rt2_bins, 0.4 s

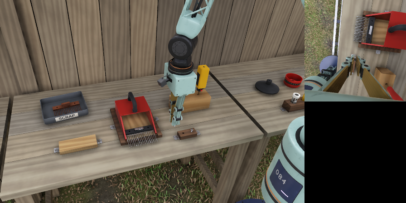R 443 -341 104, 0 0 -100, 0 -100 0, 10. Base. Camera 807 396 825, -26 -74 -61, -95 31 3

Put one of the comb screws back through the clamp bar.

0 197 107 128 128 128 128 255 128 128 128
